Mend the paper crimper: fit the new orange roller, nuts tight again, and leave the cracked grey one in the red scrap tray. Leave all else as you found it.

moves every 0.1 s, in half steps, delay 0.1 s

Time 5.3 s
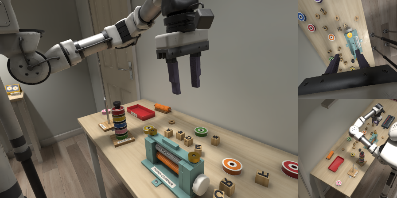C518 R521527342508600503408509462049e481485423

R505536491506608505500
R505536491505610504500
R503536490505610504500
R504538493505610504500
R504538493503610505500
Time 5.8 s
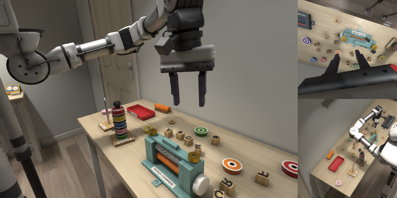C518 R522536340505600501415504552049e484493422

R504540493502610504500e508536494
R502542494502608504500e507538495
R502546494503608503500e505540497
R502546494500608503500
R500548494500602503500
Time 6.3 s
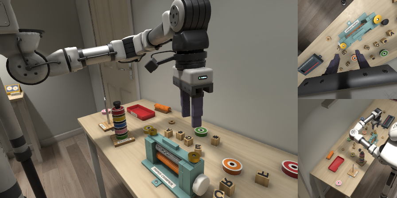C518 R523547338502600501492499600049e486502420

R500546497500590503500
R500538500500558500500
R500524500500528500500
R500512500
hold
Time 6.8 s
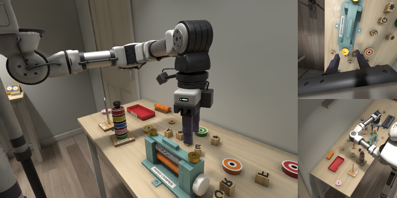C518 R523557337500600500552500586049e486508420

hold
hold
R502518491500500500491
R504538483
R504552480
R503550484
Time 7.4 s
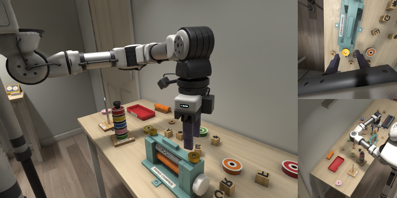C518 R523560336500600500552500585049e487509419

R501544490
R500534497
R500520500
hold
hold
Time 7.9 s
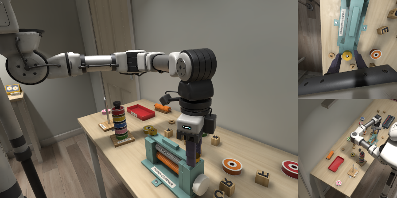C518 R524570334500600500552500585040e487514417

R500500500500500500460
hold
hold
hold
hold
hold
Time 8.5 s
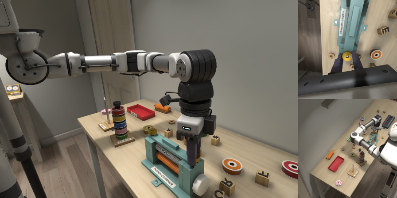C518 R524570333500600500552500585027e487514417

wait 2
R502500501500482500500
R502500501500460500500
R502500501500428500500e499510502
R500498500500402500500
R500498500500388500500
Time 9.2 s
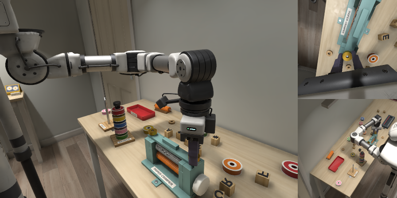C518 R524570333500600500530500596027e487515417

R500498500500384500500
R500498500499384502500
R500498500499384502500e500514497
R500498500499384502500
R500498500499384502500
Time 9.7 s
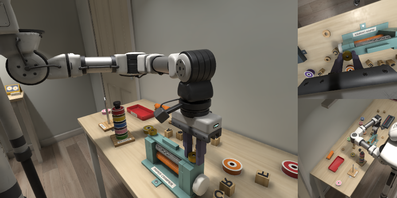C518 R524570334500600500437500578027e487516417

R500498500499384502500
R502498501499384502500
R502498501499384502500
R502498501499384502500e498516499
R502498501499384502500
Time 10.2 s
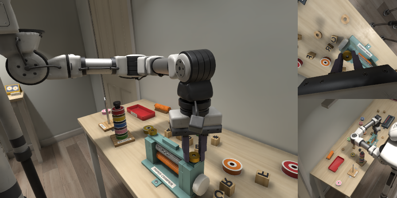C518 R524570334501600500401501490027e487518417

R502498501499384502500
R502498501499384502500
R502498501499384502500
R502498501499384502500e500516494
R502498501499384502500
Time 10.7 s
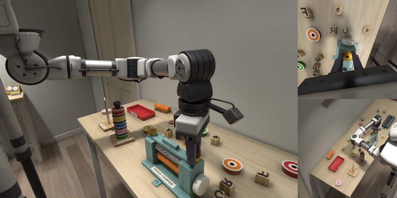C518 R524570333501600500454501411027e487521416

R502498501499384502500
R502498501499384502500
R502498501499384502500e500500500
R502498501499382502500e500486506
R502498501499382502500
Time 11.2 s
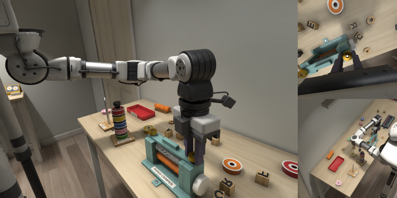C518 R524570333500600500549500413027e486524416

R502498501500386500500
R502498501500400500500
R502498501500416500500
R502498501500440500500
R502498501500462500510
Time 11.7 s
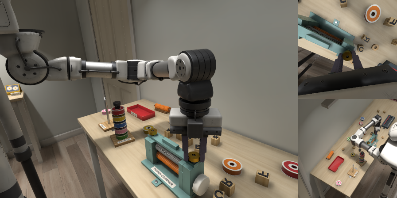C518 R524570333500600500599500484027e486524416

R502498501500482500500
hold
R500500503
hold
hold
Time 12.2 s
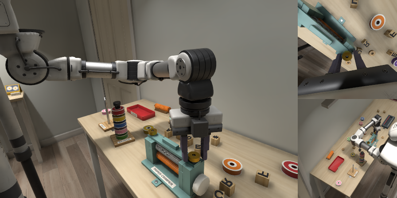C518 R524570334501600500600499502037e486524416

hold
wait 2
R500500500500544500500
R500500500500588500500
R500500500500614500500e502488501
R501500498500616500500
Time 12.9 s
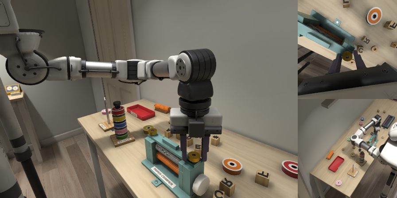C518 R524570334500600500597500474037e486523416

R500500497500616500500
R498500499500616500500
R500500500498618499500e499494504
R500498500498618499500
R500500500500616500500
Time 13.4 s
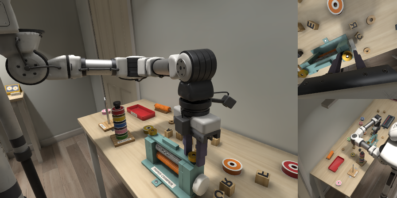C518 R524570333500600500531500405037e487520416

R500500500500616500500
R500500500500616500500
R500500500498616499500e499496504
R500500500498618499500
R500500500500618500500
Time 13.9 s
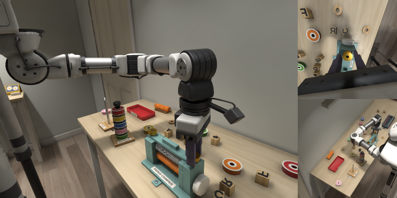C518 R524570333500600500437500423037e487517417

R500498500501616498500
R498500499500616500500
R500500500500616500500e500498500
R501500498500616500500
R501500498498616499500
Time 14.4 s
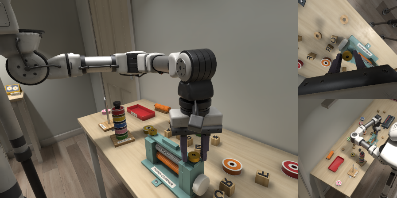C518 R524570333500600500401500512037e487515417

R500500500498618499500
R500500500500618500500
R500500500500618500500e500498500
R500500500500616500500
R500500500500616500500
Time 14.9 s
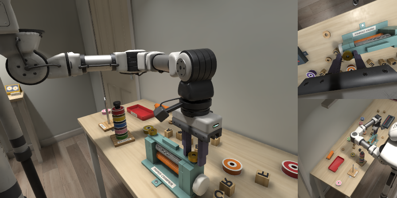C518 R524570333500600500457500590037e487514417

R500500500501616498500
R500500500500616500500e500500500
R500500500498616499500
R500500500498608499463
R500500500500566500500
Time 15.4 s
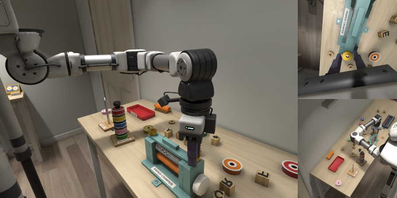C518 R524570333500600500553500585037e487513417

R498500499500510500500
R500500500500450500500
R500500500500410500500
R500500500500388500500
R498500499502384501500e501510496
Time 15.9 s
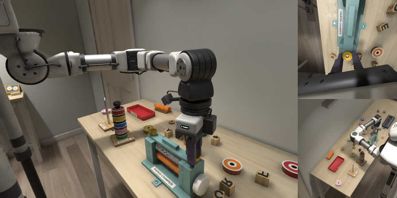C518 R524570333500600500551500586027e487512417

R498500499502386501500
R498500499499386502500
R498500499499386502500
R498500499500384503500
R500500497499384502500
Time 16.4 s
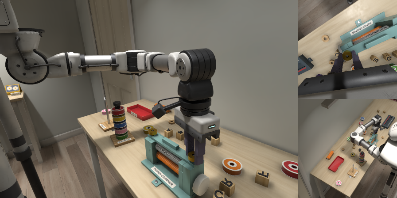C518 R524570334501600500456500590027e487514417

R500500497499384502500
R500500497499386502500e501514496
R500500497499386502500
R500500497499384502500
R500500497499384502500
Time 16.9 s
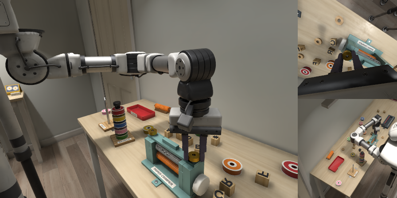C518 R524570334501600500401501513027e487516417

R500500497499384502500
R500500497499386502500
R501500496499386502500e500514497
R503500497499384502500
R503500497499384502500
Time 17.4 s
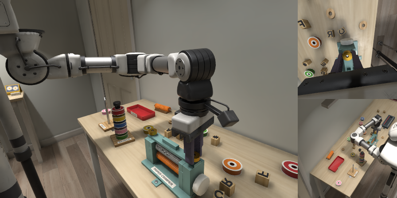C518 R524570334501600501435501424027e487517417

R501500498497384500500
R501500498497384500500
R501500498497384500500e498516499
R501500498499386502500
R501500498499386502500
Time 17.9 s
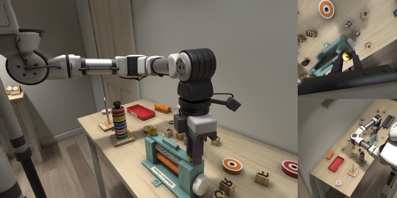C518 R524570333500600501528501404027e487519416

R503500500500384500500
R503500500500386500500e497516500
R503500500500400500500
R502500501500416500500
R502500501500440500500
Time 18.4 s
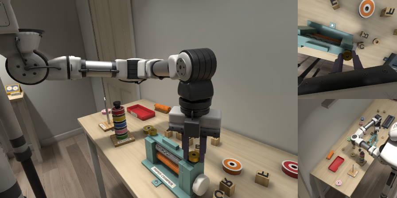C518 R524570333500600500594500467027e487522416

R502500501500462500510
R502500501500482500500
hold
hold
R500500500500500500500
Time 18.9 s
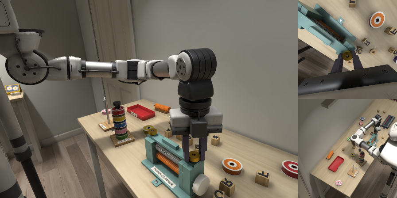C518 R524570333500600500600500497031e487523416

hold
hold
hold
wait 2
R500500500500544500500
R500500500500588500500
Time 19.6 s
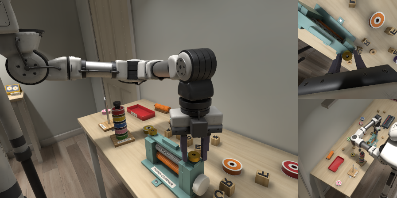C518 R524570333500600500600500497037e487523416

R500500500500614500500
R500500500498616499500e500492503
R500500500498618499500
R500500500500618500500
R500498500500616500500
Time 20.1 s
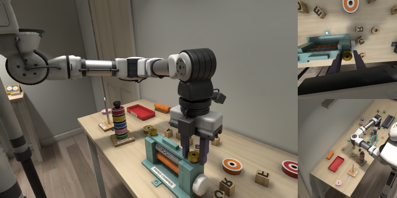C518 R524570333500600500562500421037e487521416

R500498500500616500500e501494498
R500500500498616499500
R500502500498616499500
R500500500500616500500
R500498500500618500500
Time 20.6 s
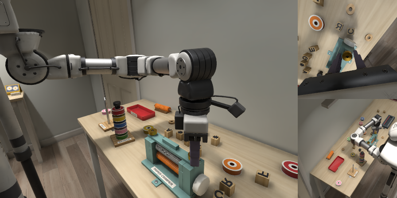C518 R524570333500600500467500406037e487518417

R501500498498618499500
R500502500498616499500e500500500
R500500500500616500500
R498500499500616500500
R500500500501616498500
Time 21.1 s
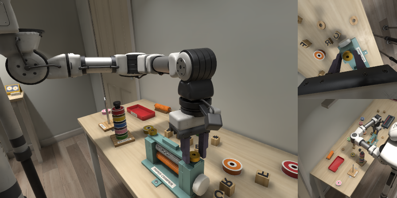C518 R524570333500600500403500477037e487516417

R500500500498616499500
R500498500498616499500
R500500500500616500500e500500500
R500500500501618498500
R500500500500618500500
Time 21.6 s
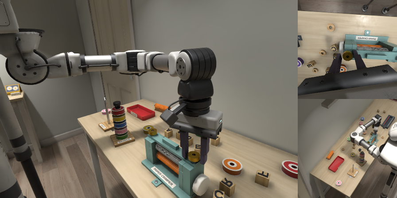C518 R524569333500600500428500569037e487514417

R500500500500616500500
R500500500500616500500
R500500500500616500500e500500500
R500500500498616499500
R500500500498616499500
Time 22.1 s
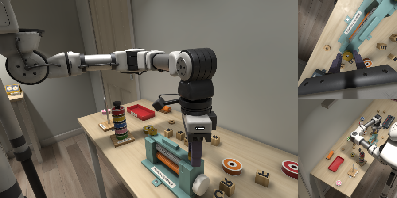C518 R524570333500600500520500598037e487513417

R500500500501608498463
R500500500501566498500
R500500500500510500500
R500500500499450502500
R500500500499410502500e499510502
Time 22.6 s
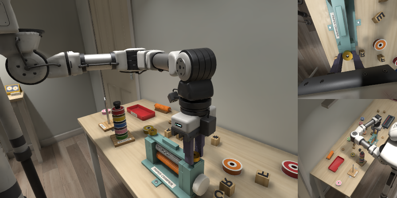C518 R524570333500600500576500565028e487512417

R498500499500388500500
R498500499499384502500
R498500499499384502500
R498500499499384502500
R498500499499384502500
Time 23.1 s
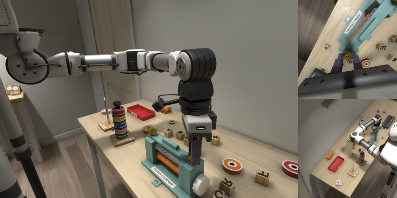C518 R524570334501600500498500600027e487513417

R498500499499384502500e499512502
R500500497499384502500
R500500497499384502500
R500500497499384502500
R500500497499384502500
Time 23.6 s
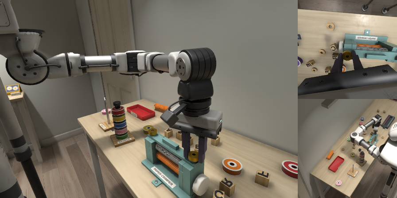C518 R524570334501600501415500552027e487514417

R500500497499384502500e499510502
R500500497499384502500
R500500497499384502500
R501500496499384502500e500512497
R503500497497384500500
